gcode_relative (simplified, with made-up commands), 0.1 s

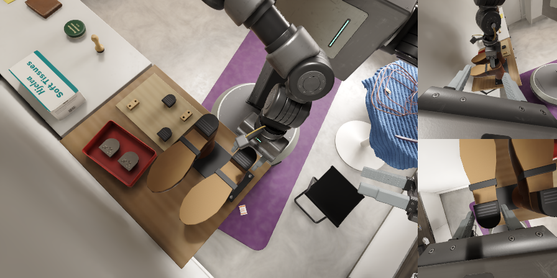R 510 47 1019, 33 -5 -94, -17 -99 0, 60. L 480 263 1195, 11 -91 -41, -75 20 -63, 70. Camera 744 35 1686, -31 -13 -94, -55 84 6

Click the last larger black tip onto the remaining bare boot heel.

T1 G91 G1 X0.0 Y0.0 Z0.0 A0.0 B0.0 C0.0 S71.7
